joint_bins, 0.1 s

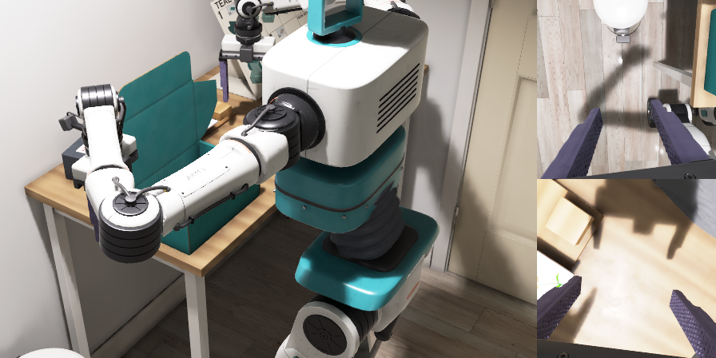R joints 86 57 -94 97 -93 84 -75, 473 -315 109, -1 0 -100, -91 -42 1, 115. L joints 87 86 -79 129 -85 97 -131, 321 362 198, 0 1 -100, 11 -99 -1, 64. Torso joints 373. Base. Camera -549 1179 1106, 45 -69 -57, -84 -54 0

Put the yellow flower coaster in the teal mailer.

127 122 129 116 128 126 133 230 128 128 128 128 128 128 128 128 128 128 128 128
